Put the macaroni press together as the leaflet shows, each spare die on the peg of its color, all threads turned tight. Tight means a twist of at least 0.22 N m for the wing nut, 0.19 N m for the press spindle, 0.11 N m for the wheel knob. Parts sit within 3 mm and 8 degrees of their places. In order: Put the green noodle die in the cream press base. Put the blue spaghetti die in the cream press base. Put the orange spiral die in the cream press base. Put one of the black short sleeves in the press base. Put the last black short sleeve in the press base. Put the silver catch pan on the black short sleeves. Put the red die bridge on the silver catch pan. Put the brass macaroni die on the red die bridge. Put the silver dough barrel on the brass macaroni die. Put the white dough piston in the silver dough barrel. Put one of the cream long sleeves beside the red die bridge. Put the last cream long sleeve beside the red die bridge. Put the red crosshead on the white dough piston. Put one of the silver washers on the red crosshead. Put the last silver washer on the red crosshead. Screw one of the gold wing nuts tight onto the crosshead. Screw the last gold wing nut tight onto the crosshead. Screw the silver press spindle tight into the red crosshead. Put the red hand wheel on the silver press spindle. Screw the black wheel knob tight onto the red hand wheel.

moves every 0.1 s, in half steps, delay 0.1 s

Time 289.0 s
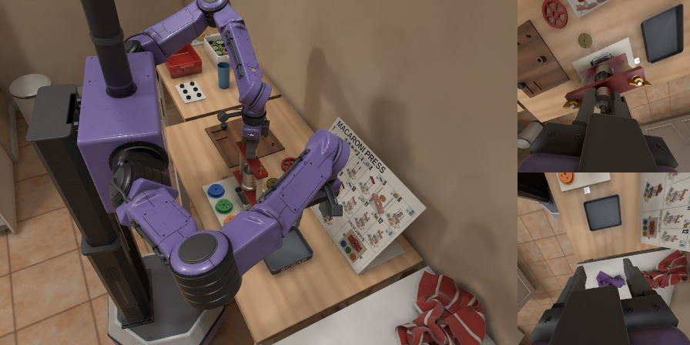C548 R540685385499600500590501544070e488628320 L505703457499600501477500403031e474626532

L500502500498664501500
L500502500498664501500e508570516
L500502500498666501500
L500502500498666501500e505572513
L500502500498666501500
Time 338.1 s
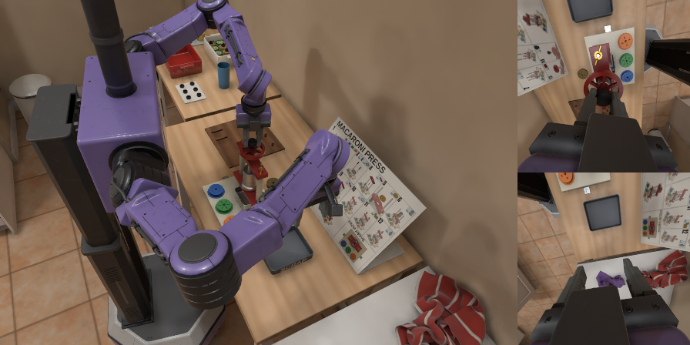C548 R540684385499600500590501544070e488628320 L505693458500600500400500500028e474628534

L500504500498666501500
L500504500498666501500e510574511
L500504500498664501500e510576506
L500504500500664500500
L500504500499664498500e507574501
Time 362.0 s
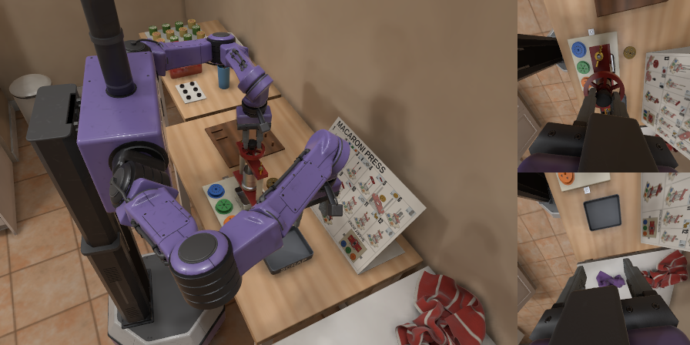C548 R540684385499600500590501544070e488627320 L505695457499600499600501507029e478660534

L500500500500574500500
L500500500500544500500
L500500500500520500500
hold
hold
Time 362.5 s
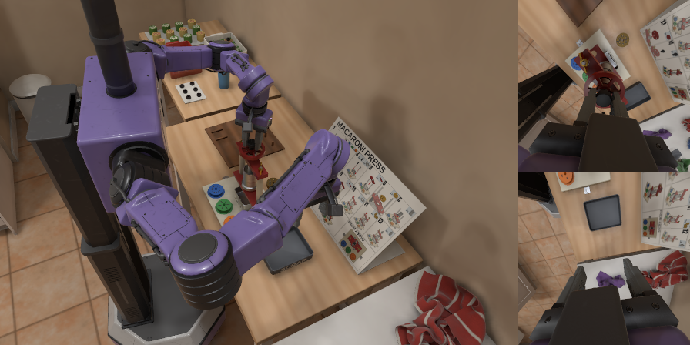C548 R540685385499600500590501544070e488628320 L505695457499600499593501463028e478666533

hold
L500500500500502500510
hold
hold
hold
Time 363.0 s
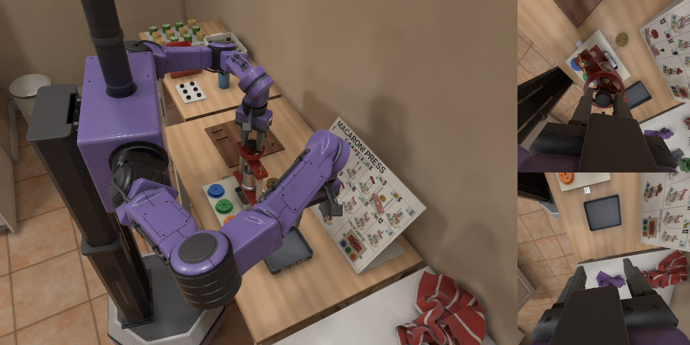C548 R540685385499600500590501544070e488628320 L505695457499600500592501461038e478666532

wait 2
L500474504500498500500
L500450513500490500500
L502444548500464500500
L503458584500436500500
L502478618500412500500e430462592
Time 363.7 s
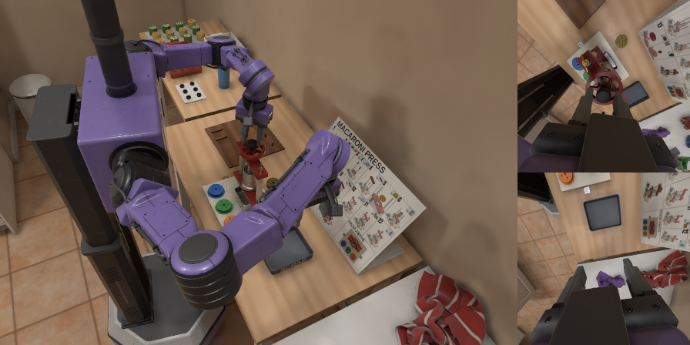C548 R540685385499600500590501544070e488628320 L505691458499600500593501463038e478661534

L502488636500398500500e416468595
L503492642502392499500e406472593
L503494642502390499532e402470584
L503494642503390501500e400470576
L503492642501392502500e399476566
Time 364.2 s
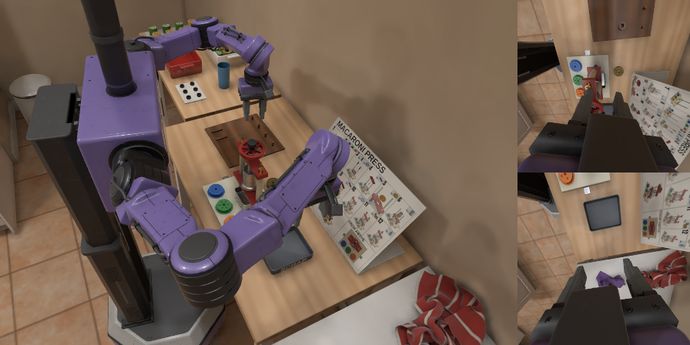C548 R540684385499600500590501544070e488627320 L506687481500600499598501521038e462654552

L503494642501392502500e400482556
L502494640500396500500
L503496624502406499500
L501496603503422501500
L502496564503450501500
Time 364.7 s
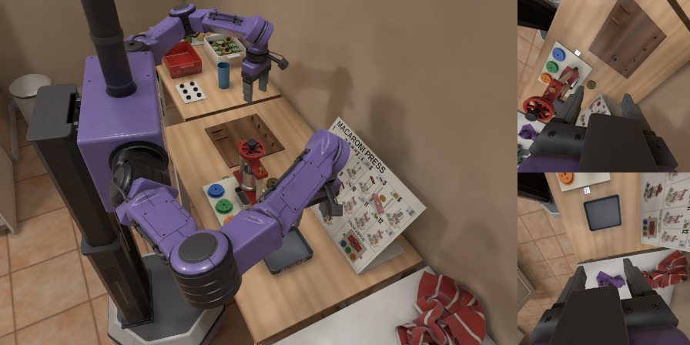C548 R540685385499600500590501544070e488628320 L507686508500600499559501581070e444650563

L499498534
L501498511500490500500
hold
hold
hold
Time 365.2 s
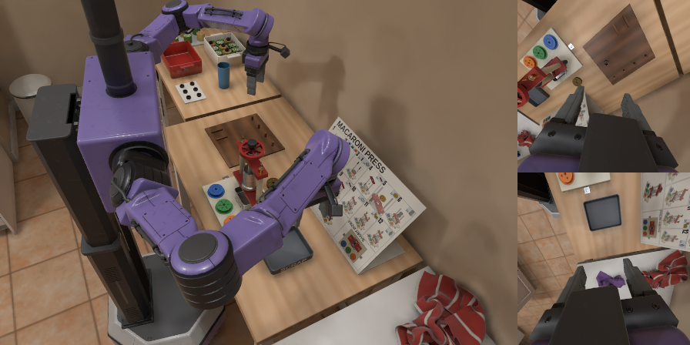C548 R540685385499600500590501544070e488628320 L507685519500600499534501594070e439649564

hold
L500500500
hold
hold
hold
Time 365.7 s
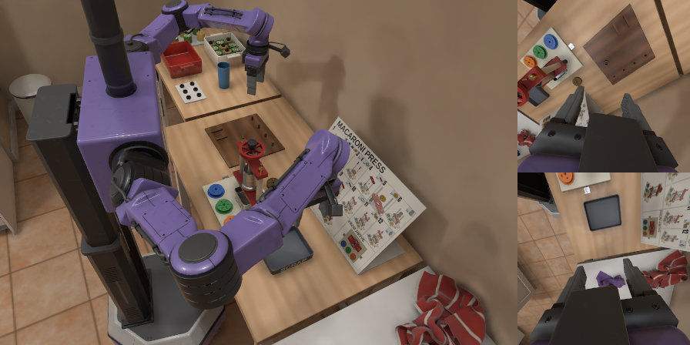C548 R540685385499600500590501544070e488628320 L507685519500600499534501594070e439649564

hold
hold
hold
hold
hold
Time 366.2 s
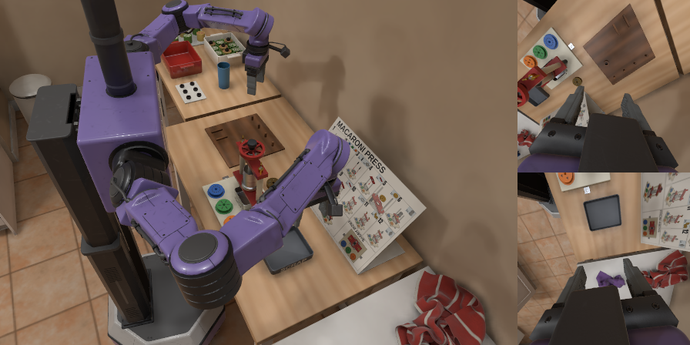C548 R540685385499600500590501544070e488628320 L507685519500600499534501594070e439649564

done
